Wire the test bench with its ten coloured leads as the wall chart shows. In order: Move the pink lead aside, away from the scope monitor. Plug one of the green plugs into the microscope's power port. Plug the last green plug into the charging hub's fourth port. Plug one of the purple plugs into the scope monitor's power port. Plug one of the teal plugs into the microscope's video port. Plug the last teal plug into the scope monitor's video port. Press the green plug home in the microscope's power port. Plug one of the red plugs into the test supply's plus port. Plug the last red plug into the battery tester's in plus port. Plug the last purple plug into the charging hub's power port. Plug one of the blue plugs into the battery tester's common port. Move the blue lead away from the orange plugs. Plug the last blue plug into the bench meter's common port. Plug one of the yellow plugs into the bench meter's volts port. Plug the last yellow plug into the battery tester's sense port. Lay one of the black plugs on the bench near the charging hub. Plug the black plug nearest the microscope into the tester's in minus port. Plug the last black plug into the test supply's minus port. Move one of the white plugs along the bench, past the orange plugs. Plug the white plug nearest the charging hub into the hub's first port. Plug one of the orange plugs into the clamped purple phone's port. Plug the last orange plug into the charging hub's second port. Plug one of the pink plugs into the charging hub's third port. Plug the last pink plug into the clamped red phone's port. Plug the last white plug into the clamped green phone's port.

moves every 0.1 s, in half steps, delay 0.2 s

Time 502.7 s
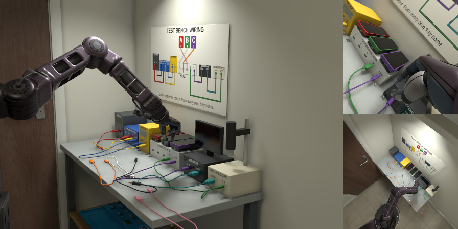C511 R499595610506599515554484582010t513523604i512556606m505536562r492534556l482532550e437511585

R430520435499472533500e535506468
R448512454500480526500e527506477
R467506473501490516500
R486500490
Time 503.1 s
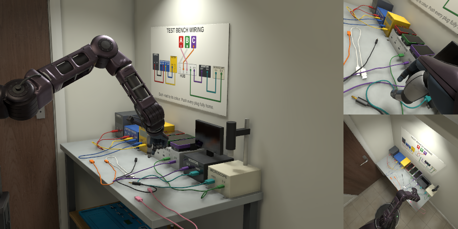C511 R485601593481598510535497593010t513523604i512556606m505536562r492534556l482532550e446510577

hold
hold
R500500500500498500500
hold
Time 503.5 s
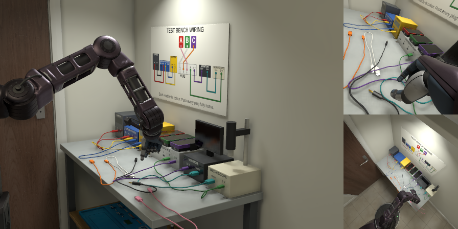C511 R479602588470595509529500596010t513523604i512556606m505536562r492534556l482532550e448511575

R498514500
R498542502
R500562502
R500570500
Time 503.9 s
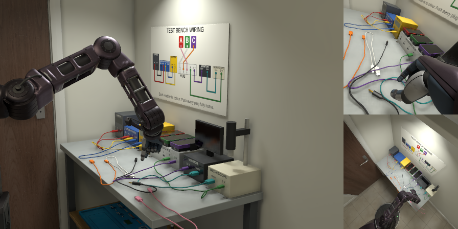C511 R479603588470595509529500596010t513523604i512556606m505536562r492534556l482532550e448511575

R500554498
R498526498
hold
hold
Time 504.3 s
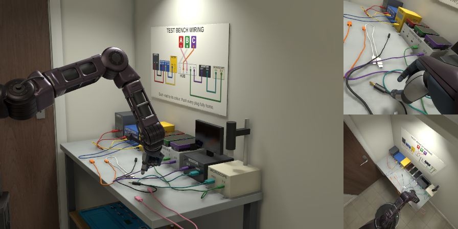C511 R479615588470595509528500596010t513523604i512556606m505536562r492534556l482532550e454520573

hold
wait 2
R498500500
R498502500
hold
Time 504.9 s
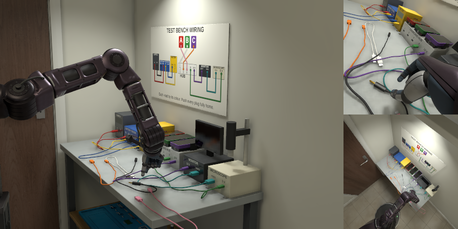C511 R479617588470595509529500596010t513523604i512556606m505536562r492534556l482532550e454520573

hold
hold
R479508506t500502500i500498499
R459518511498500500500
R454524514t500501500i500499500
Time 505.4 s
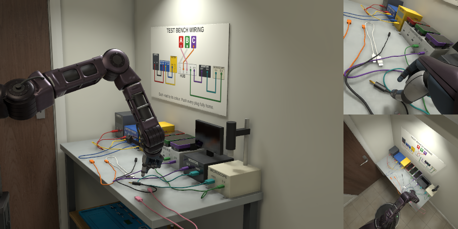C511 R479617588470595509529500596010t513523604i512556606m505536562r492534556l482532550e455521573

R459526511
R473528507
R486528502500502500500e514516487
R494524501
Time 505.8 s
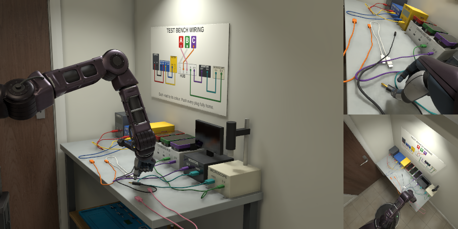C511 R471622591470595508529501596008t513524604i513555606m505536562r492534556l482532550e454521574

R498518500
R504510497
R508502497
R511502494
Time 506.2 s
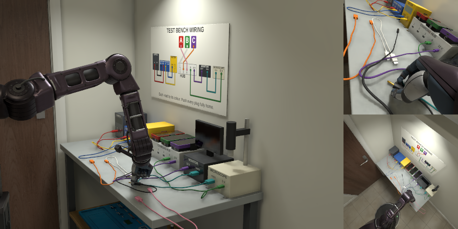C511 R469627591470595508529501596008t513524604i513555606m505536562r492534556l482532550e456524572

R513502494
R513502494
R511504494
hold
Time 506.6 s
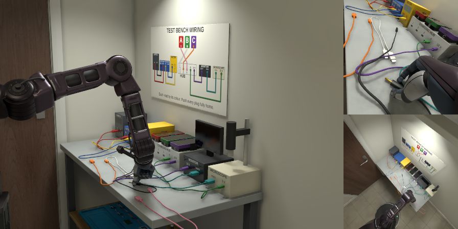C511 R471628591470595509529501596008t513524604i513554605m505536562r492534556l482532550e457525571

R504504497t498500500
Rt498504500i500495500
hold
Rt498505500i500494500
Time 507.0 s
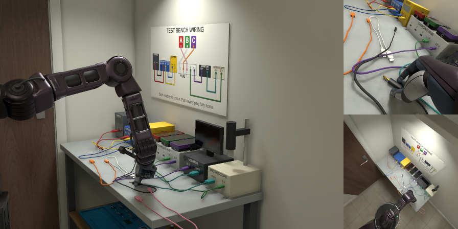C511 R473628590470595509529500596008t514525604i513553605m505536562r492534556l482532550e457526571

Rt499505500i500493500
Rt499506500i501493500
Rt500503499
Rt500509497i502488496m500500499r500500499l500501499
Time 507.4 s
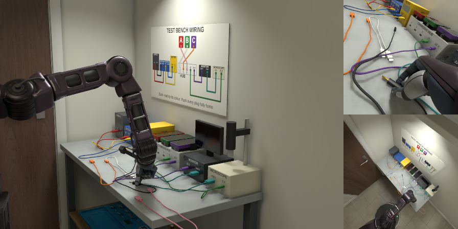C511 R473627590470595509529500596002t513528605i513550607m505536562r492534556l482532550e457526571

Rt500514495i502483494m500500497r500500497l501500498
Rt500517495i503482494l501500498
Rt500517495i503484494m500500497l501500498
Rm500500497r500500498l501500498
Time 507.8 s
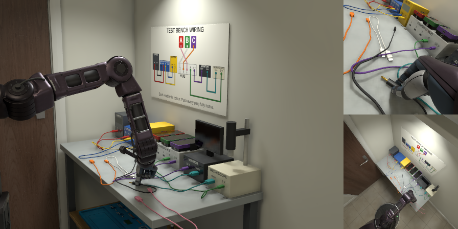C511 R473628590470595509529500596000t514528605i513546606m505536561r492534555l482533550e457526571

Rr500500498l500500498
Rm500500497r500500498l500500498
hold
Rm500500497r500500498l500500498
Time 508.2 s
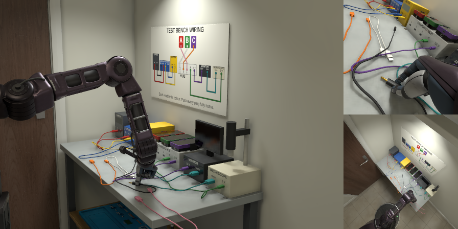C511 R473627590470595509529501596000t514530605i515548607m505536557r492534552l483533547e457526571

R498502498t500518494i502480492r500500498
R496494499t500521492i502477490m500501498r500500498l500501498
R492484499t501521492r499501498
R488472502t501519493i504480492m500501499
R487462504t501513496i502485495l500501499
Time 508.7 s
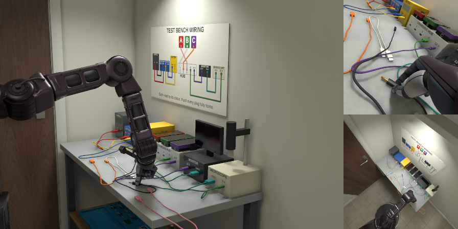C511 R473627590470595508529501596000t514530605i513548607m505536554r492534549l482533545e457526571

R487454506t501512496i502487495r500501499
R485444509
R482438511
R482438511i502487496
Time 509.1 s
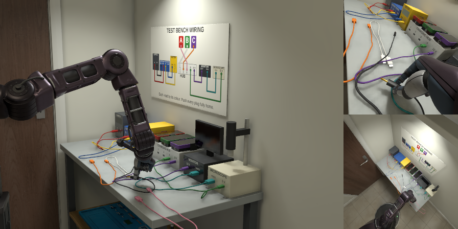C511 R471620590470595508529501596001t512529605i514548607m505538553r491535548l482534543e453520574

R487458508t502514496i502485495
Rt502512497i502486496r500501500
hold
hold
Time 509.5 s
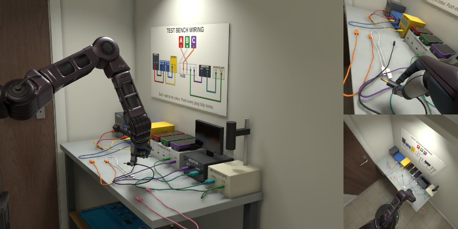C511 R468609593471595508530501596001t512529605i513548607m505538553r492536547l482534543e446511577

Rt502514496i502488496
hold
R492490503500506500500
R482476513500516500500
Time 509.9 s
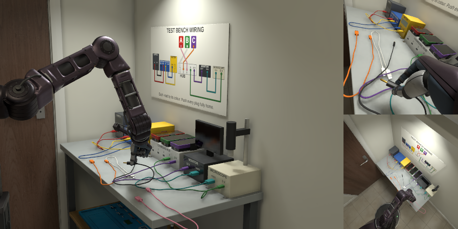C511 R468609593470595508529501596001t512528606i513547606m505538553r492536547l482534543e446511577

R469460523500526500500e461454507
R461450531500532500500i502486495
R457444534500538500500
R457448534500538500500t503516495i503485495
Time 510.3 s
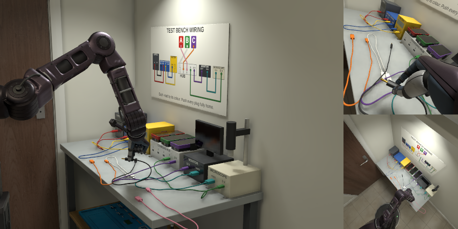C511 R465604595471595511539501592001t512529606i513547607m505538553r492536547l482534543e441506578

R459454531500538500500t503518494i503483494
R462464529500538500500t503519493i503481493l500501500
R466472526500538500500t504521492i503479491
R466476526500540500500t504523491i503478490e421482513
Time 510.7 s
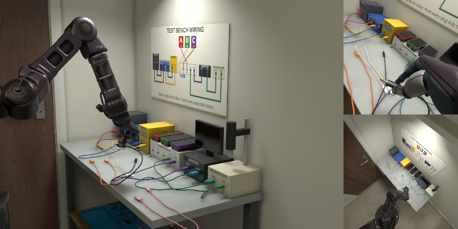C511 R457594603475595519562501578001t512529606i514547607m505538553r492536547l482534543e425494581

R466480524500538500500e421486511
R466480524500538500500t505522491e417490510
R466480526500538498500e414494506
R468480526500538498500
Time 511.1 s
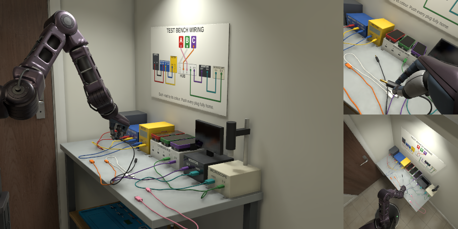C511 R450589608481595525581501558000t511530605i514547606m505538553r492536547l482535543e408490583

R466480526500538500500
R468478526500538500500
R473482521500530500500
R485492509500516500500
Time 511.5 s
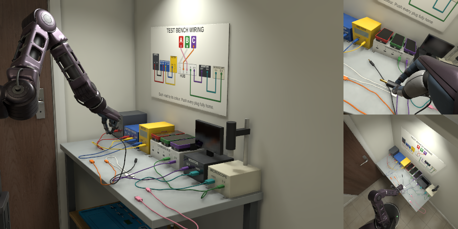C511 R444585614489595529594500533000t512530605i514547606m505538553r492536547l482535543e391489583

R496498501
Rt504517494i503484494r500500499
Rt504512496i502488496
hold
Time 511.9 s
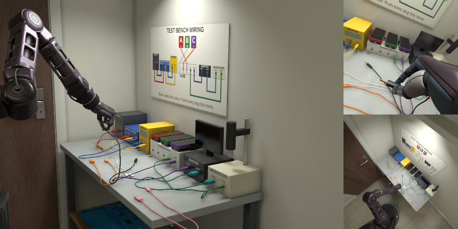C511 R441583616494595530598500520000t512530605i514547606m505538553r492536547l482535543e382490583

Ri497487495
Rr500500501
Rt504513496i502488496
hold
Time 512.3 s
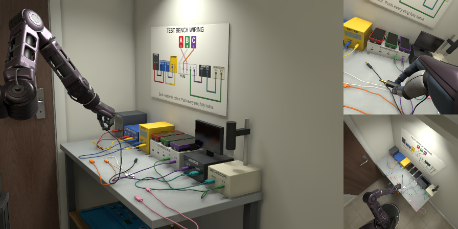C511 R441583616493595530598500520001t512529605i514547607m505538553r492536547l482535543e382489582

hold
hold
hold
B504500500
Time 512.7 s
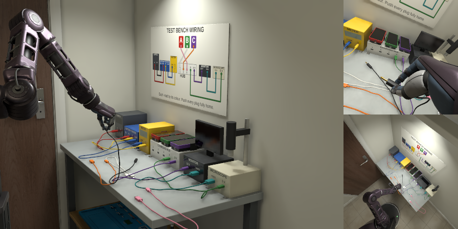C511 R441583616493595530598500520001t514529605i515547607m505538553r492536548l482535543e382489583

B512500500
B522500500
B531500500
Rt501513496m500500501 B540500500
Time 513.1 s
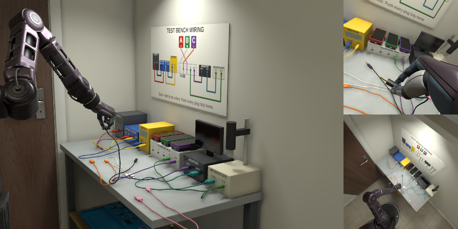C511 R441582618493595530598500520001t514529605i515547607m505538553r492536548l482535543e382489584

B547499500
B554499500
R498500500 B559499500
B563500500
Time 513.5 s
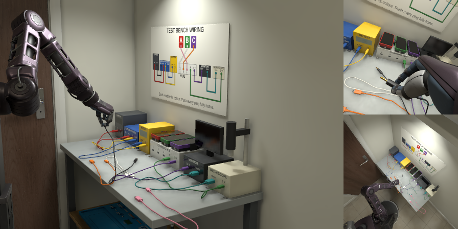C511 R436583633493595530598500520001t514529605i515547607m505538553r492536548l482535543e378489600

B566500500
B569500500
B569499500
B566499500
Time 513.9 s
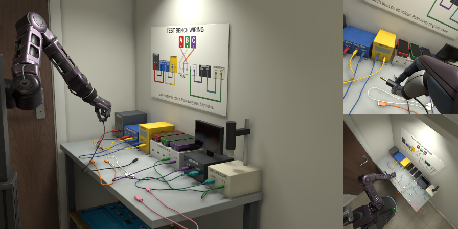C511 R430583659493595530598500520001t513529605i515547607m505538554r492536548l482535543e371489625

B565499499
B561500499
B556500500
B549500500
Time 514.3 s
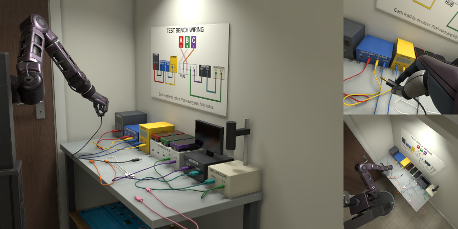C511 R423583684493595530598501520001t513529605i515547607m505538554r492536548l482535543e364489653

B543500500
B534500500
B526499500
B517499500
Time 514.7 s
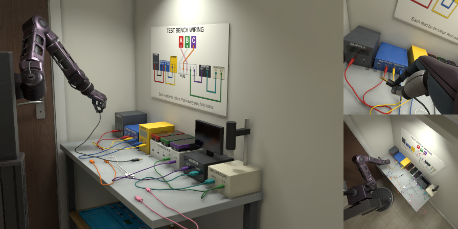C511 R417583707494595530598500520001t513529605i515547607m505538554r492536548l482535543e358489674

B508500500
hold
hold
hold
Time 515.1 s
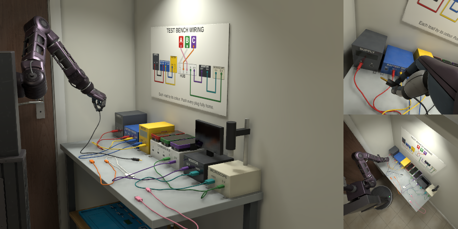C511 R415583716493595530598501520001t513529605i515547607m505538554r492536548l482535543e357489682

hold
hold
hold
hold
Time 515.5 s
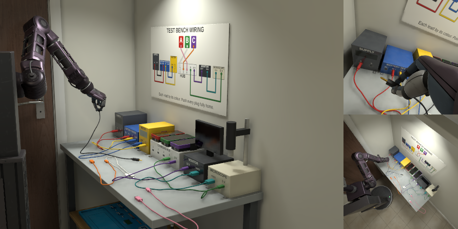C511 R415583716493595530598500520001t513529605i515547607m505538554r492536548l482535543e356489682

R500506500500516500500
R503514506500532502500e487520516
R504520510500540502500
R503522508501540504500
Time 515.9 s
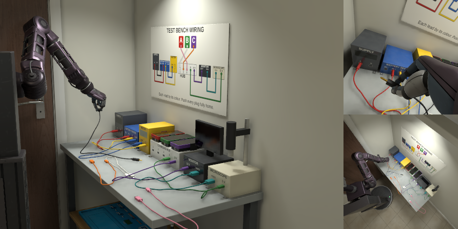C511 R415583716494595530599501516001t513529605i515547607m505538554r492536548l482535543e355490683

R503520508500538502500
R503518508500538502500
R503518508500540502500
R503520508500540502500t502515495i501486495m500500499
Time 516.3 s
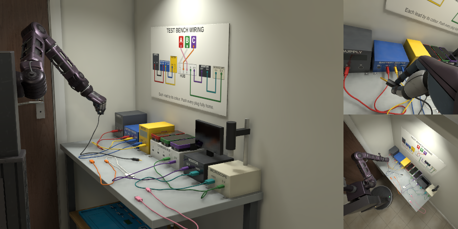C511 R417588718501595531599503488001t513529605i515547607m505538554r492536548l482535543e351497687

R503520508502540502500t502517494i501484494r500500499e501530518
R503520508502538502500t502519493i502482493e513522516
R505518505502540502500t502517494i503484494e519520517
R505520505502540502500t502513496i502488496e521520517
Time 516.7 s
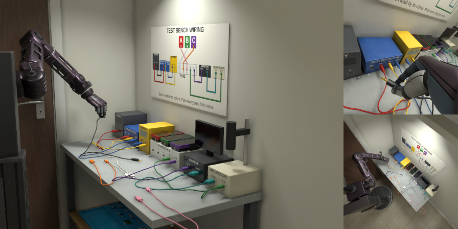C511 R418592720508595530592504460001t513529605i513547606m505538553r492536547l482535543e348504691

R503518508502538502500i501487496e517526517
R503518508503538504500e515534520
R503520508503540504500
R506524509502538502500t502514496
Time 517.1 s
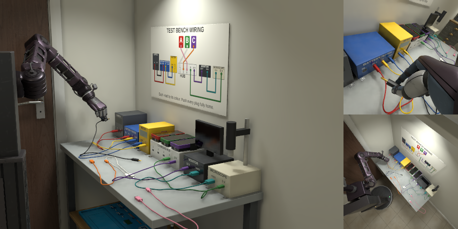C511 R419596721516595528577506436001t513530605i513548607m505538553r492536547l482535543e352509695

R512544512502536502500t502516495i503485495
R521566517502530502500t502514496i502487496
R527582518502518500500t502516495i502485495
R527582516t502518494i501483494
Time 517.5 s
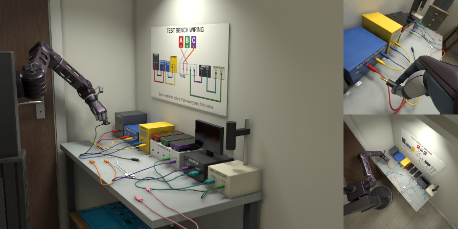C511 R421602724521595524557508418001t513529605i514547607m505538553r492536547l482535543e356518699

R515552508t503520493i503482493
Rt503522491i504481492
Rt502520493i503483493
Rt502514496i502487496
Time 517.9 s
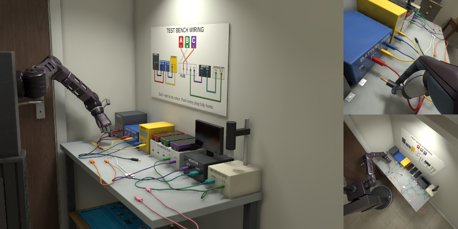C511 R426617727523595523550508414001t513529605i513547606m505538553r492536547l482535543e363532704

R500498498t502512496i501487496
Ri499486495
Rt504512496
R500498498i502488496r500500501
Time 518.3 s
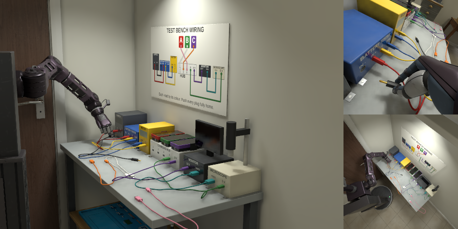C511 R426618727523594523550509414000t512530605i515548607m505538553r492536547l482535543e363532704

hold
hold
R500498498
hold
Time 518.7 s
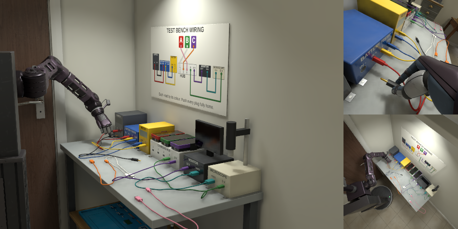C511 R426618727523594523550509414001t513529605i513548607m505538553r492536548l482535543e363532704

hold
R513500504500500502500t502514496i502487496
R526502510r500500499
R531504513i503486495
